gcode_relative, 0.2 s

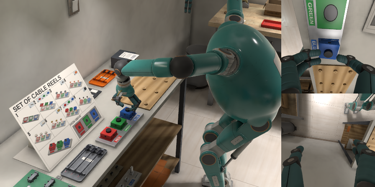R 334 -508 275, 0 0 -100, 0 100 0, 126, tips 0 -75 146, 12 74 147, -12 74 147. L 486 384 58, -5 -15 -99, 98 -21 -1, 35, tips 0 28 129, 12 -24 131, -12 -24 131. Base. Camera 58 1808 1058, 21 -82 -53, -97 -25 0

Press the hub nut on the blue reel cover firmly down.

T2 G91 G1 X0.3 Y-1.8 Z2.7 A6.3 B-2.0 C-0.1 S30.2
T2 M100 (thumb) 0.0 -4.2 -0.3
